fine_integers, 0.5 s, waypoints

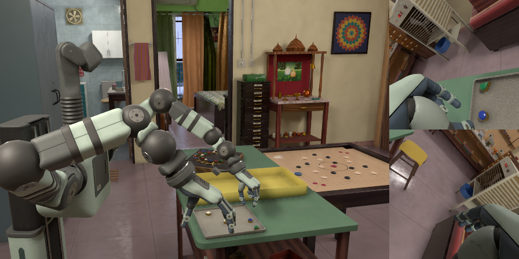R 480 -363 234, 0 1 -100, 100 0 0, 81, tips 13 -10 103, 18 89 104, 3 90 105, -11 90 102. L 623 76 74, 0 -2 -100, -87 49 -1, 13, tips 13 -21 104, 13 -57 106, 6 -37 62, -8 -34 55. Base. Camera 487 -1018 595, -5 97 -23, 100 5 -1
47966,-36331,23405,-22163,-22178,-27,8060,1253,-1034,10329,1775,8898,10428,330,8962,10528,-1055,8989,10218,62267,7646,7414,15774,-27103,224,1324,1304,-2110,10446,1256,-5705,10555,570,-3683,6170,-833,-3362,5539,0,0,0

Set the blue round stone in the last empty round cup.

47943,-36296,23427,-22164,-22183,-21,8060,1251,-1032,10330,1776,8896,10428,329,8961,10529,-1056,8987,10219,62621,6539,5538,14448,-27953,183,1333,1287,-2108,10441,1245,-5681,10553,563,-3697,6146,-835,-3346,5565,9,23,-2
